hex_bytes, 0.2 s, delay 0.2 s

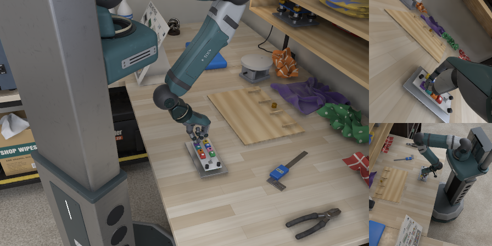R 55 711 867, 0 100 0, 94 0 34, 0, tips 15 43 123, 17 53 124, 7 45 63. Base. Camera 761, 1 59 81, 100 -2 0

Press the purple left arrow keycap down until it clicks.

80480079C800800800FFF7FE7B180D7F185580F8007FF81A800800800
